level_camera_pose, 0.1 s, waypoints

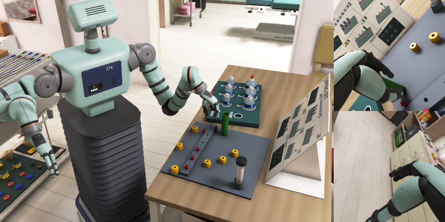R -405 694 791, 0 100 0, 59 0 -81, 81, tips 13 -10 103, 18 89 104, 3 90 105. L 170 786 1207, 4 100 -1, -90 4 44, 15, tips 13 -20 105, 13 -58 105, 5 -37 62. Base. Camera 925, -2 53 85, 100 3 0
R399673448500600500559500419081t500500500i500500500m500500500 L543696552504600499410504544015t500500500i500500500m500500500 B500500500

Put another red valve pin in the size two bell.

L530702532503600497418504557014i500501500m500500499
